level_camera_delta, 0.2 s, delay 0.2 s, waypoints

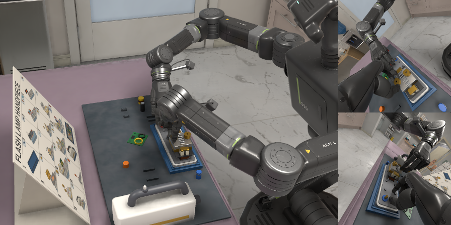R 24 896 1145, 3 97 -26, 12 -26 -96, 3, tips 15 35 124, 16 61 125, 6 44 74, -10 40 66, -21 39 60. L 40 849 1025, 0 100 -1, 11 -1 -99, 12, tips 15 -34 124, 24 -62 126, 7 -59 124, -10 -41 58, -21 -40 52. Camera 950, 2 60 80, 100 -3 0

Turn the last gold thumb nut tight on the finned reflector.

R500509501501500500515t498484502i500500500m500500500r500500500l500500500 L500500501500592499488t503478491i498516494m499511495r500499499l500499499
